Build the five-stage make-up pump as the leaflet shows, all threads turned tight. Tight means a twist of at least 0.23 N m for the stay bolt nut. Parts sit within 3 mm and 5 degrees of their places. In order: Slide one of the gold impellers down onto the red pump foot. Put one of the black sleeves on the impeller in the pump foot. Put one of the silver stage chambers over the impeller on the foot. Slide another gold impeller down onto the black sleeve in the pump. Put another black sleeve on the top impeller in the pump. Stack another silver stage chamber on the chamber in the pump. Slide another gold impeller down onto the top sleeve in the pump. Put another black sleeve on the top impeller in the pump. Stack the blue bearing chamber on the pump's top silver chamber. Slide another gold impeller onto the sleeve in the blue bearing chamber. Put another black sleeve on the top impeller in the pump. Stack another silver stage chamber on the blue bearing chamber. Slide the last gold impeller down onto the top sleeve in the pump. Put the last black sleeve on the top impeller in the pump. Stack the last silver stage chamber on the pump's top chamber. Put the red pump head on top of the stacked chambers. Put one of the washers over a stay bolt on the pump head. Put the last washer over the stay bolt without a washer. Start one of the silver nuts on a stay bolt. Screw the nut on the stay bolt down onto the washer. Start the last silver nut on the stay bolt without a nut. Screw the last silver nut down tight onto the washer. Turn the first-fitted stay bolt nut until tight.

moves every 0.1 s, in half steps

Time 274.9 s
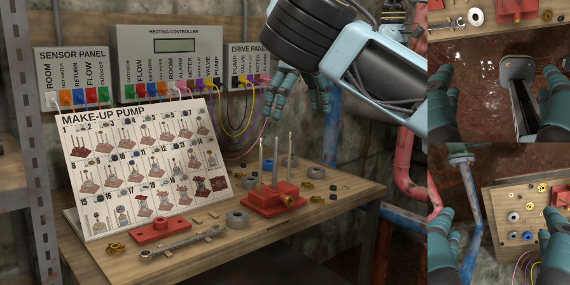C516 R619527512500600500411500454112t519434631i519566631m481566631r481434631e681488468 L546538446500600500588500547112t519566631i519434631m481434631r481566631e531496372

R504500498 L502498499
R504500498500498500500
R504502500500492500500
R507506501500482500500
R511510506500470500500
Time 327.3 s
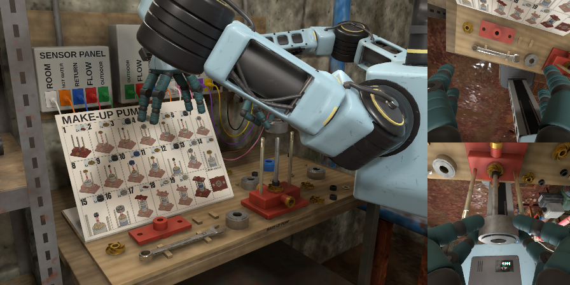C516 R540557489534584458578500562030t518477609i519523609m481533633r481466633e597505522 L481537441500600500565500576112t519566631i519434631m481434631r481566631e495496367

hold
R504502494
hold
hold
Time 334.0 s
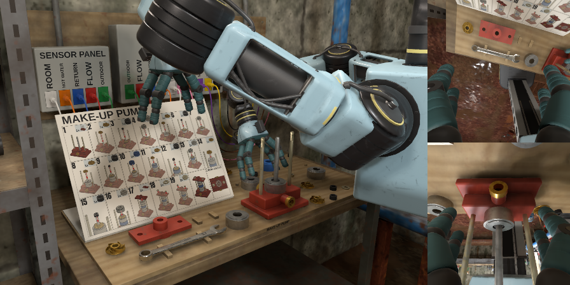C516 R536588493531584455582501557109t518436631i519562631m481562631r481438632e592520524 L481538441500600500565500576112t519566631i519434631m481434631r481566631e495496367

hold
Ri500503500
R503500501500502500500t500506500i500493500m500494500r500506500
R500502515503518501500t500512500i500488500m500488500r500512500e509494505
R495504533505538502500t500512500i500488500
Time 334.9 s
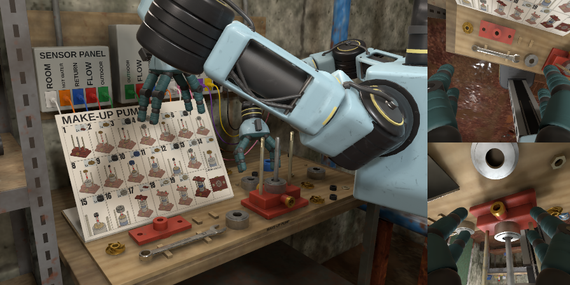C516 R533590504508588454599499515077t518454631i519547631m481547631r481452632e602517529 L481538441500600500565500576112t519566631i519434631m481434631r481566631e495496367

R482508584526610500500t500512500i500488500m500489500r500511500e552474514
R481508581526612495500t500506500i500489500m500489500r500511500e537484510
R478508575525612491500t500505500i500495500m500495500r500510500e522492506
R475508572522612486500t500503500i500495500m500495500r500504500e502496499
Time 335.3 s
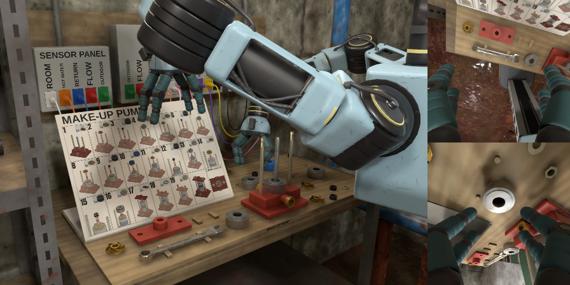C516 R530591516486594468592500460055t518464631i519536631m481537631r481462632e610513531 L481538441500600500565500576112t519566631i519434631m481434631r481566631e495496367

R472508571521612482500t500501500i500499500m500499500e479496492
R469510568519612479500t500507499i500489498m500489498r500509498e459502485
R466510567516612476500t500501500i500499500m500499500r500501500e440508478
R463510564512612473500t500507499i500490498m500490498r500511498e427524473
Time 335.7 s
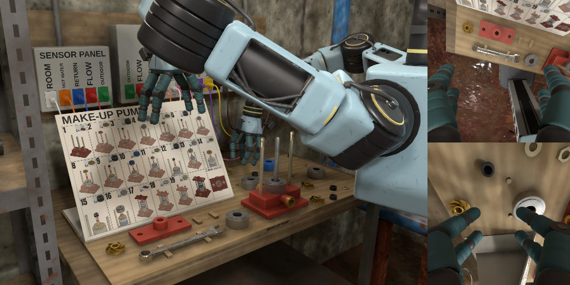C516 R524593531484598492542499409043t518470631i519529631m481530631r481469631e605513529 L481538441500600500565500576112t519566631i519434631m481434631r481566631e495496367

R462510563506608473500t500498500i500503500m500502500r500498500e412530464
R463512555502600475500e407540458
R469518544500580480500i500505501
R478522529501556487500m500503501
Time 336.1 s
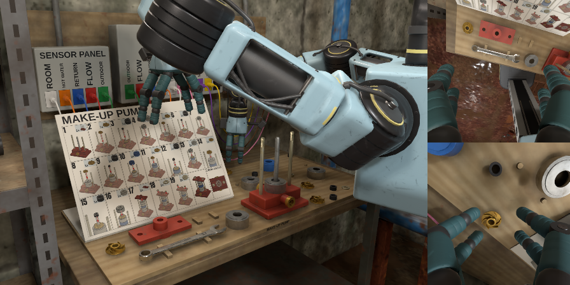C516 R519595540495600499490499400045t518469631i519530630m481530630r481469631e592518523 L481538441500600500565500576112t519566631i519434631m481434631r481566631e495496367

R489518514501532493500
hold
R500502500
hold
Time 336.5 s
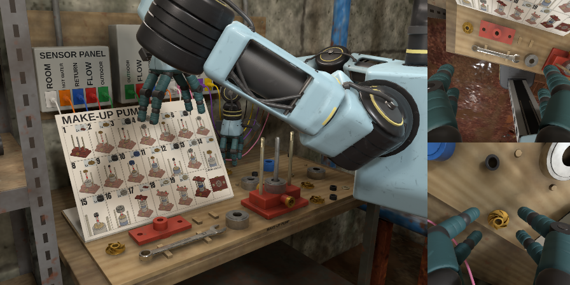C516 R516598543500600500471500404048t518468631i519532631m481533631r481468631e587522520 L481537441500600500565500576112t519566631i519434631m481434631r481566631e495496367

R502500499500500500500
hold
hold
R504498498
R506504499
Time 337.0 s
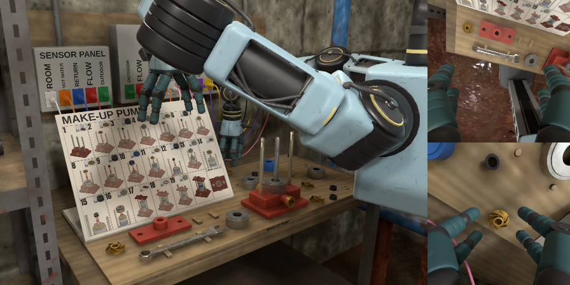C516 R516598543500600500471500404048t518468631i519532631m481533631r481468631e587522520 L481538441500600500565500576112t519566631i519434631m481434631r481566631e495496367

R507516501
R507530501499500498500
R506538499
R504540498
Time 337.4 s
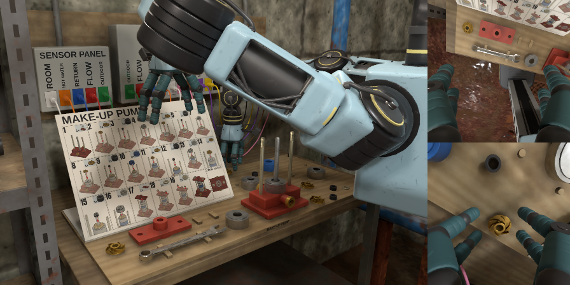C516 R517602543500600500471500404048t518468631i519532631m481533631r481468631e586524520 L481538441500600500565500576112t519566631i519434631m481434631r481566631e495496367

R504538498
R504528498
hold
hold
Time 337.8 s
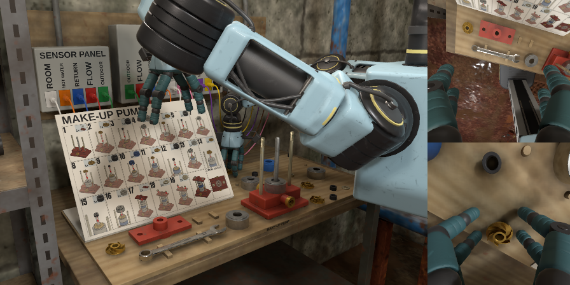C516 R517607543501600500471500404048t518468631i519532631m481533631r481468631e586527520 L481538441500600500565500576112t519566631i519434631m481434631r481566631e495496367

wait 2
Rm500486500r500513500
hold
Rm500486500r500513500
Rm500485499r500513500
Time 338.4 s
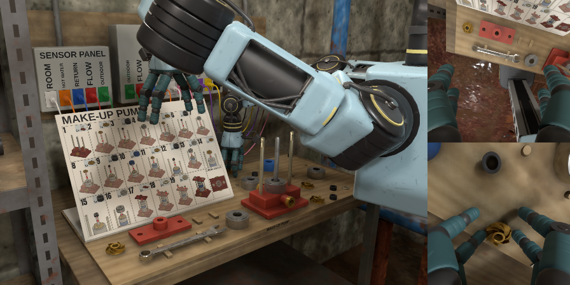C516 R517607543501600500471500404048t518468631i519532631m481526632r481474632e586527520 L481538441500600500565500576112t519566631i519434631m481434631r481566631e495496367

Rm500484497r500514499
Rm500485497r500515498
hold
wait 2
R505480496498496501500
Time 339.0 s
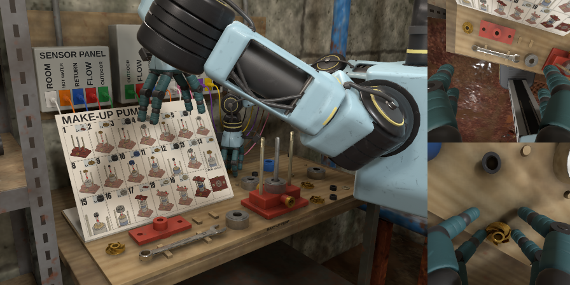C516 R517607543500600500471500404048t518468631i519532631m481525633r481474633e586527520 L481538441500600500565500576112t519566631i519434631m481434631r481566631e495496367

R509458492498488501500
R519432474498460501500
R532416453500430500500
R542408436500402500500
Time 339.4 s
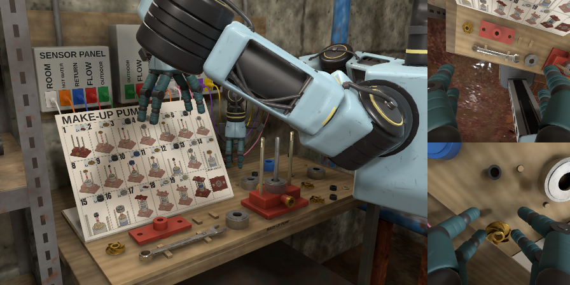C516 R520597539500600500496500400048t518468631i519532631m481525633r481474634e591520523 L481538441500600500565500576112t519566631i519434631m481434631r481566631e495496367

R547406427500388500500
R544408422500382500500
R544408420500380500500
R540408417499380498500
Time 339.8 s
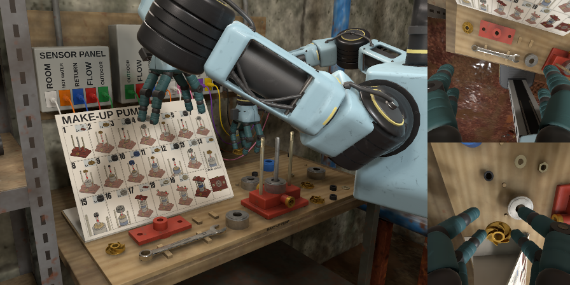C516 R527581526499600500559501419048t518468631i519532631m481525633r481474634e601510526 L481538441500600500565500576112t519566631i519434631m481434631r481566631e495496367

R539410415499380498500
R536410412499380498500
R532410409500380500500
R531410406500380500500
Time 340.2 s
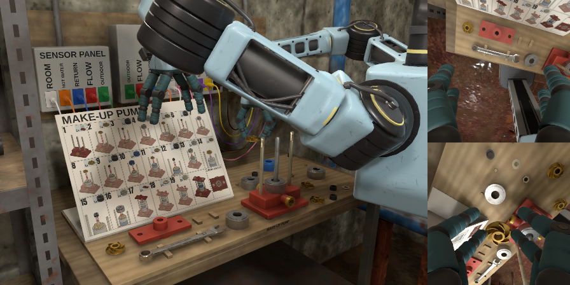C516 R532567511499600501597501474048t518468631i519532631m481525633r481474634e607504526 L481538441500600500565500576112t519566631i519434631m481434631r481566631e495496367

R533416400499382498500
R537432394499384498500e501476488
R537448394499392498500e497480488
R534472409499412498500e494488492
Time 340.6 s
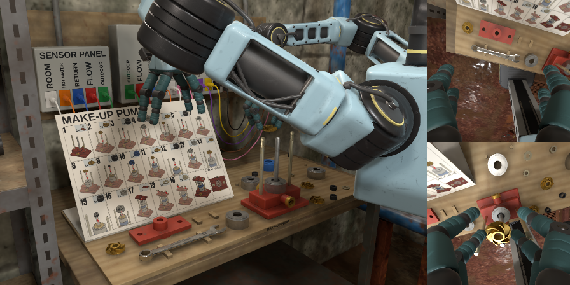C516 R537556495499600501593500538048t518468631i519532631m481525633r481474634e608500525 L481538441500600500565500576112t519566631i519434631m481434631r481566631e495496367

R527490432499436498500e491496495
R517502458497462499500
hold
hold
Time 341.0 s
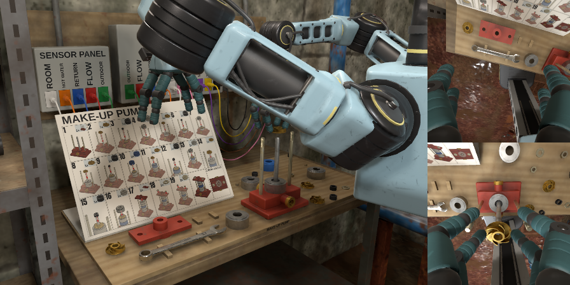C516 R540555488500600500582500557048t518468631i519532631m481525633r481474634e607499524 L481538441500600500565500576112t519566631i519434631m481434631r481566631e495496367

hold
hold
R504510498
R504520498
R504528498
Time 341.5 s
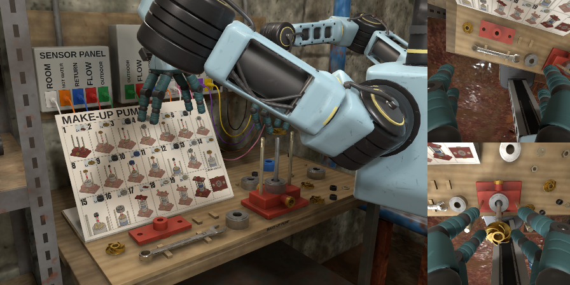C516 R540557487500600499582500558048t518468631i519532631m481525633r481474634e607500525 L481538441500600500565500576112t519566631i519434631m481434631r481566631e495496367

R503526501
R502518499
hold
hold
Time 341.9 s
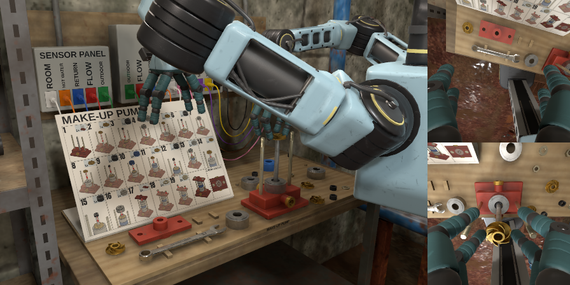C516 R540560487500600499582500557048t518468631i519532631m481525633r481474634e607501525 L481538441500600500565500576112t519566631i519434631m481434631r481566631e495496367

hold
Rm500489498r500511498
R504498498m500496499r500504499
Rm500501500r500499500
Rt500503500i500497500
R504494498t500504500i500496500
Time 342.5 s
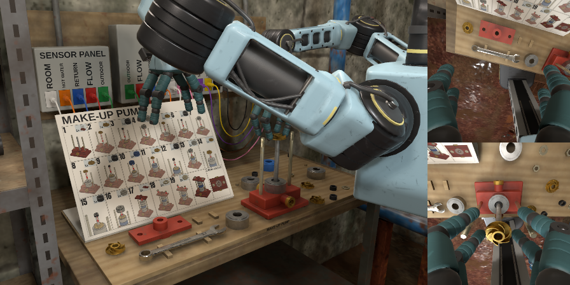C516 R540560487500600499582500557047t518468631i519532631m481527633r481472634e607501525 L481538441500600500565500576112t519566631i519434631m481434631r481566631e495496367

R504490498m500499500
R502486499r500501500
R501484497
R501486497
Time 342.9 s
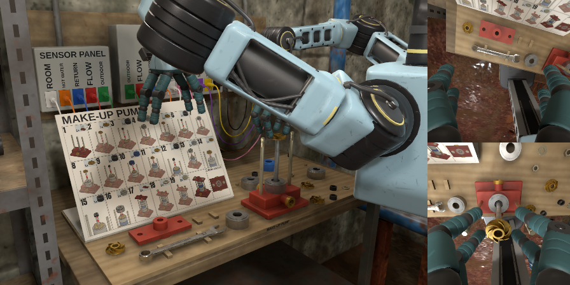C516 R540559487500600499582500557041t518472631i519529631m481526633r481472634e607500525 L481538441500600500565500576112t519566631i519434631m481434631r481566631e495496367

Rm500506498r500495498
Rm500504498r500497498
Rm500503498r500498498
Rm500500499
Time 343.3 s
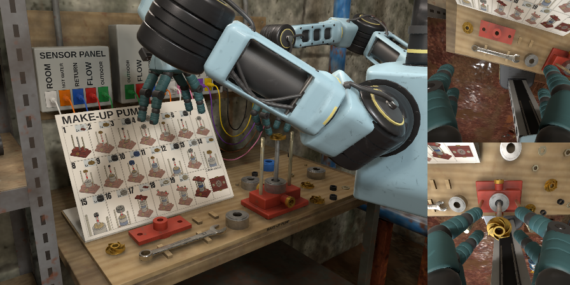C516 R540557487500600499582500557041t518472631i519529631m481530631r481470632e607500525 L481538441500600500565500576112t519566631i519434631m481434631r481566631e495496367

Rr500501499
R503502501499500498500t500511501i500488500m500487500r500513500
R501504502493500494500r500513500
R501504502489500490500t500511500i500488500m500488500r500512500
R501504502484500489500t500510497i500485495m500485495r500516495
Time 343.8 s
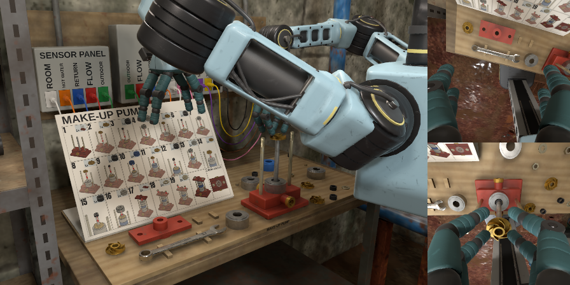C516 R540558487503600497582500557020t518482632i519518631m481519631r481481632e606501525 L481538441500600500565500576112t519566631i519434631m481434631r481566631e495496367

R501504502484500488500t500503500i500497500m500497500r500503500
R503504501482500488500t500510496i500486494m500485494r500515494
R503504501484500488500t500498501i500504502m500503502r500496502
R502504499484500488500i500504502
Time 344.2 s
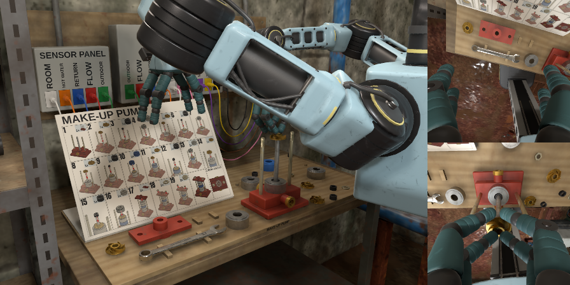C516 R540559487510599487582500558002t518490629i519508628m481508628r481492629e605504526 L481538441500600500565500576112t519566631i519434631m481434631r481566631e495496367

R502506499484500489500
R502508499487500490500r500496501
R502510499488500492500
R504514498490500493500m500503500
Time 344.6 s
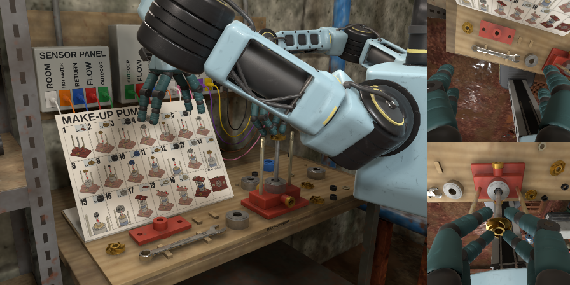C516 R540559487516596479582499557014t518485631i519515631m481513631r481486631e603506526 L481538441500600500565500576112t519566631i519434631m481434631r481566631e495496367

R504518498490500493500
R504518498490500493500m500503501r500497501
R504524498490500493500m500504502
R504530498490500493500
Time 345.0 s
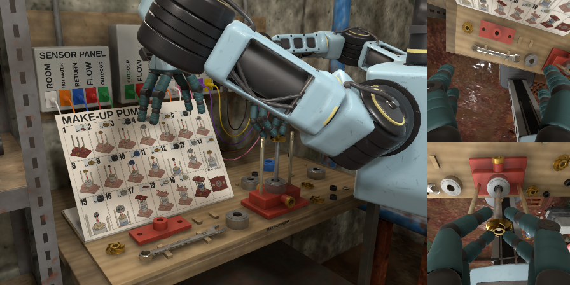C516 R540561487520594473582500557014t518485631i519515631m481513630r481486630e602509526 L481538441500600500565500576112t519566631i519434631m481434631r481566631e495496367

R505542498r500496502
R505560498m500505502e493522503
R505574496m500505503e495522504
R505582496m500506503
